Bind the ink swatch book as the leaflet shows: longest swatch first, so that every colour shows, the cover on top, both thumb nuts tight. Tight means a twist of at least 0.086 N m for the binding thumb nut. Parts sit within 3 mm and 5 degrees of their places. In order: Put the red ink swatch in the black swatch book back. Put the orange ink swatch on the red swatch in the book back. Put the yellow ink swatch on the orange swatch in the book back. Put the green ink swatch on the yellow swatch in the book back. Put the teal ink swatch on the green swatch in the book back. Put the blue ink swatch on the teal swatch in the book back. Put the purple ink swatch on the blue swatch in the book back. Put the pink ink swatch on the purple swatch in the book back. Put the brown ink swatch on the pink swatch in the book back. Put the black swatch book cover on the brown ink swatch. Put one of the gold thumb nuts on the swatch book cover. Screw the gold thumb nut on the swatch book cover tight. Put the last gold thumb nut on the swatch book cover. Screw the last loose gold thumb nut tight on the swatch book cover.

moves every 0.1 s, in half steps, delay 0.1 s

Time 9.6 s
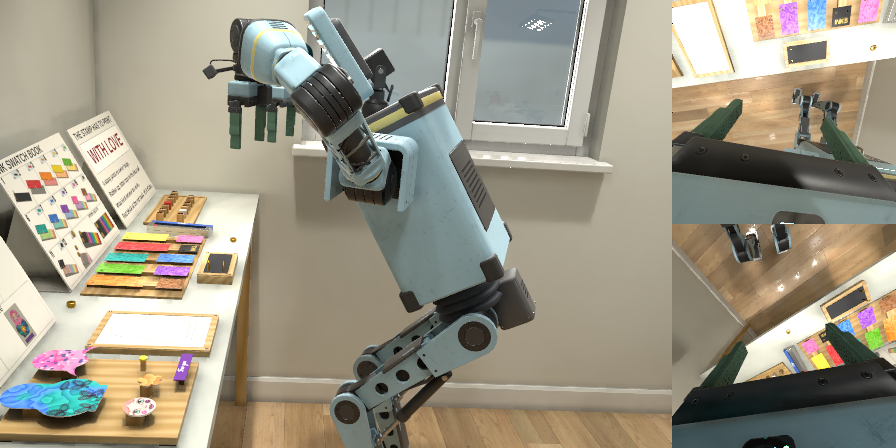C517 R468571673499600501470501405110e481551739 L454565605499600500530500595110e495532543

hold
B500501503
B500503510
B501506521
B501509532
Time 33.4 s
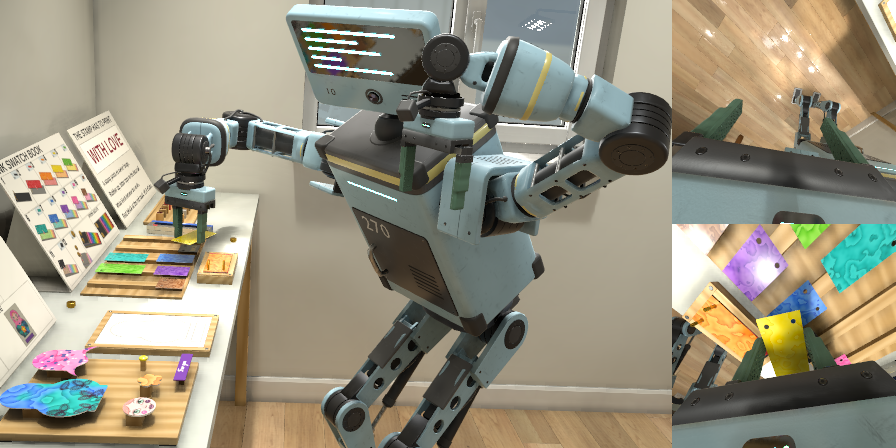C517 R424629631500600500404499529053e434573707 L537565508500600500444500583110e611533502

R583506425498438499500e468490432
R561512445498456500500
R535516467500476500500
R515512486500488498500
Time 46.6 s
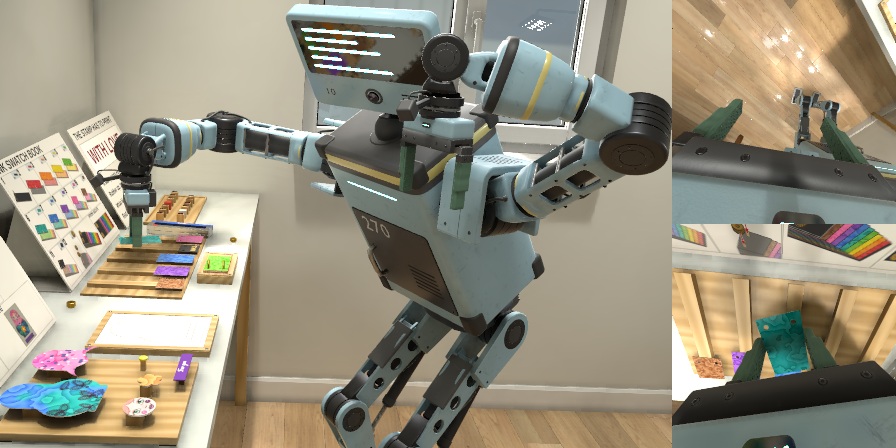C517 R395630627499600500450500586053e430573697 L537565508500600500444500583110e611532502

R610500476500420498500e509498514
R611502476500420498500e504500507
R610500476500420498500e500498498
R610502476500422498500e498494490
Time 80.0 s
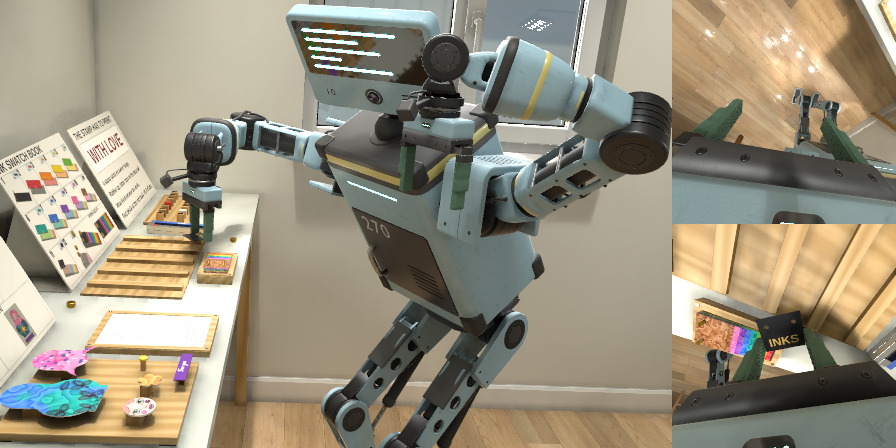C517 R427629638500600500427500568053e438574712 L537565508500600499444500583110e611532502

R538502434500422500500
R536504436500424500500
R535508440500428500500
R526512455498446499500e481494455
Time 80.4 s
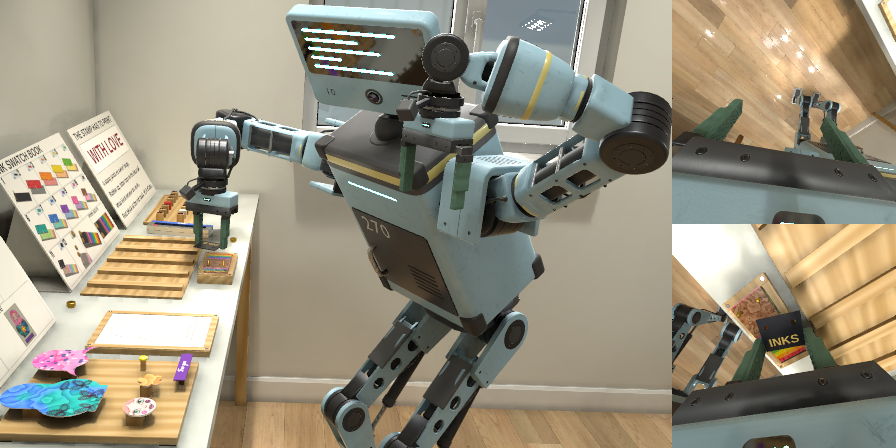C517 R435630624499600501401499516053e430572699 L537565508500600499444500583110e611532502

R514516472498468499500
R506510488498486500500
R501504498500496500500
hold
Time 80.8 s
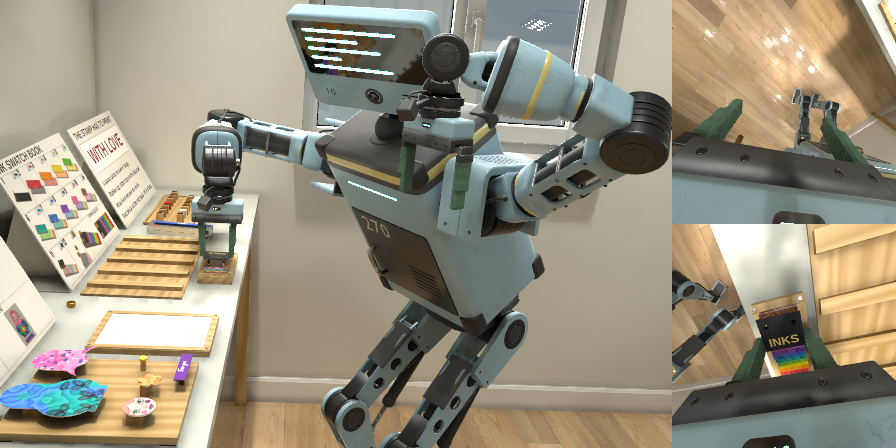C517 R438632619500600500400500494053e429572695 L537565508500600499444500583110e611532502

hold
hold
R500504500
R500508500500498500500
R500510500
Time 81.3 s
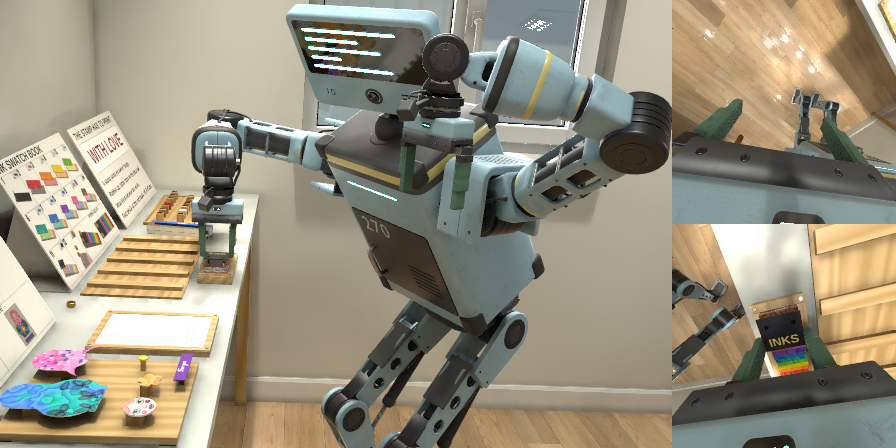C517 R438633619500600500400500494053e429572695 L537565508500600500444500583110e611532502

R500510500
R500510500
R500510500
R500508500
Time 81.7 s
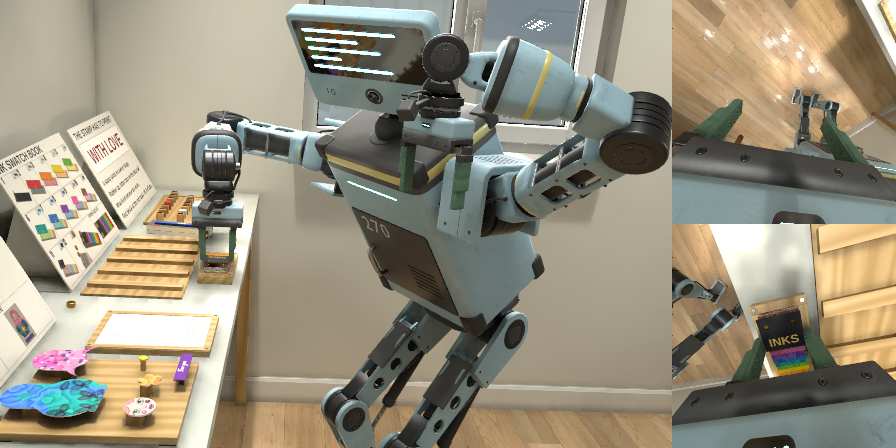C517 R438635619500600500400500494053e429573695 L537565508500600500444500583110e611532502

hold
hold
hold
R500500500500500500514
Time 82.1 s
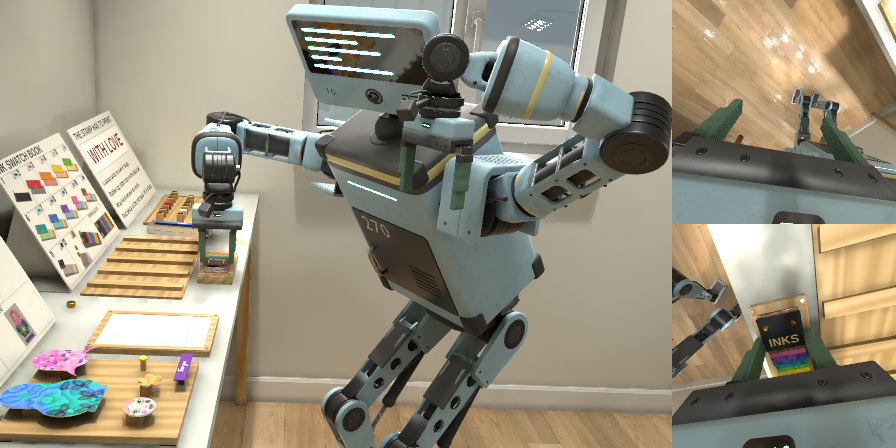C517 R438636619500600500400500494053e429573695 L537565508500600500444500583110e611532502

R500500500500500500511
hold
hold
R500490500
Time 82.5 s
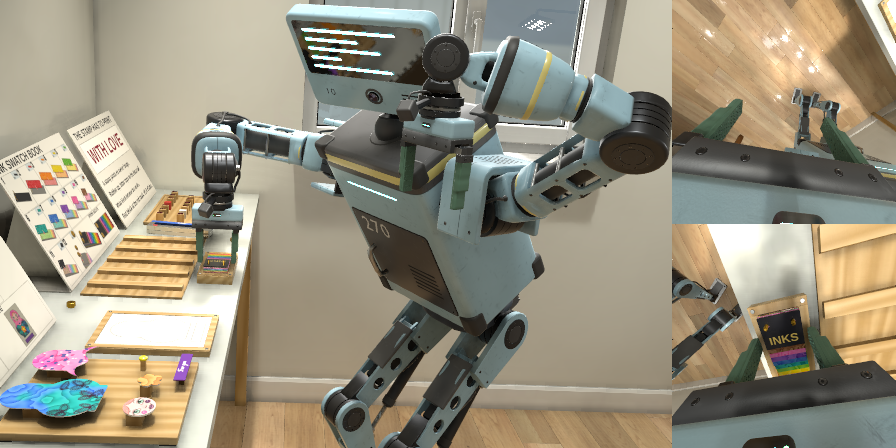C517 R438636619500600500400500494064e429573695 L537565508500600500444500583110e611532502

R500474502
R496466528500486500500
R488472573500460500500
R484482606500442500494
